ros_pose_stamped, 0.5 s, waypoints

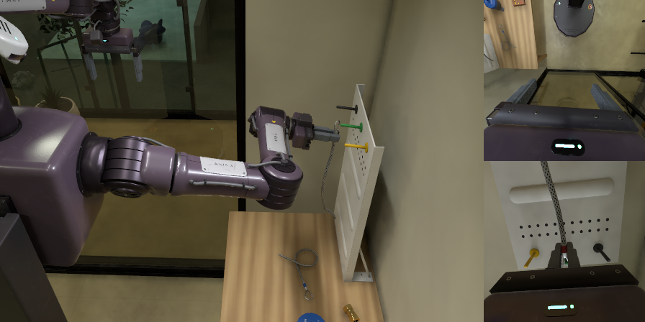R 485 -666 481, 6 -98 -17, 100 6 0, 10. L 436 -85 674, 0 0 -100, 0 100 0, 110. Camera -574 -514 1267, 76 8 -65, 10 -100 -1
right_pose: {position: {x: 0.4847, y: -0.6660, z: 0.4810}, orientation: {x: 0.524, y: 0.559, z: -0.440, w: 0.469}}
right_gripper: {position: 0.0105}
left_pose: {position: {x: 0.4363, y: -0.0847, z: 0.6737}, orientation: {x: 0.000, y: -1.000, z: -0.001, w: 0.001}}
left_gripper: {position: 0.1100}

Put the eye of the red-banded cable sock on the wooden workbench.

right_pose: {position: {x: 0.4838, y: -0.6464, z: 0.4833}, orientation: {x: 0.524, y: 0.558, z: -0.441, w: 0.469}}
right_gripper: {position: 0.0000}
left_pose: {position: {x: 0.4360, y: -0.0851, z: 0.6733}, orientation: {x: 0.000, y: -1.000, z: -0.001, w: 0.001}}
